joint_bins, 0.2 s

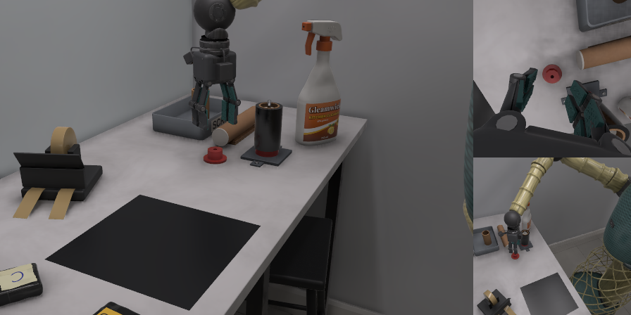R joints 107 14 52 92 -71 -57 -111, 760 40 101, -1 0 -100, -6 -100 0, 63. Torso joints 706. Base. Camera -91 627 440, 73 -56 -39, -60 -80 2

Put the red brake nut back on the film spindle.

121 126 125 125 123 134 130 143 129 128 128 128
